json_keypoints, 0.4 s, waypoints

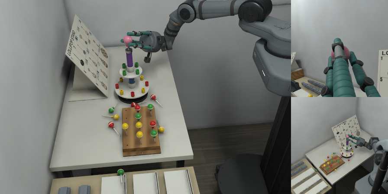R 673 -128 298, 55 70 45, 50 -71 50, 36. Base. Camera 522 1007 906, 6 -77 -63, -100 -4 -4
{"arm": {"points": [607.1, -212.7, 244.1, 659.4, -108.6, 284.3, 686.9, -148.0, 312.1]}, "base": [0.0, 0.0, 0.000]}

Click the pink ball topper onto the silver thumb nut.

{"arm": {"points": [608.3, -212.2, 238.4, 661.6, -109.9, 279.9, 686.0, -144.9, 305.2]}, "base": [-0.1, 0.4, 0.000]}
